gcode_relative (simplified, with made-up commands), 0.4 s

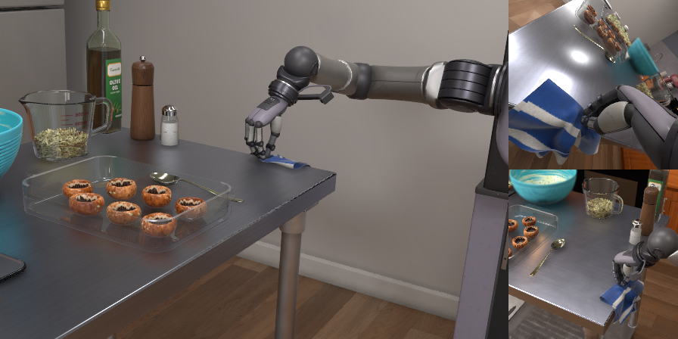R 371 -472 943, 0 0 -100, 93 -37 0, 0, tips 13 31 104, 18 44 105, 3 42 105, -11 38 102. Camera 1538 162 1328, -83 -47 -30, -50 86 5

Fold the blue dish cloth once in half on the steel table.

G91 G1 X4.9 Y-3.0 Z-0.1 A-0.3 B0.2 C-11.2 S0.0
